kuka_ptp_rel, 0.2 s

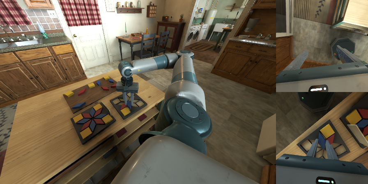R joints 97 84 -99 137 -91 88 -62, 378 -414 58, 0 0 -100, 91 42 0, 34. L joints 2 113 17 126 119 -90 39, 377 438 258, 0 0 -100, 0 -100 0, 128. Torso joints 609. Base. Head -59 41. Camera 97 -72 542, 39 -64 -66, -85 -52 0

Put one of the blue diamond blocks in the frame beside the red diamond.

R: PTP_REL {A1 -0.65, A2 -0.13, A3 -0.38, A4 -0.19, A5 -0.74, A6 -0.66, A7 0.22}
R: GRIP(24.6)
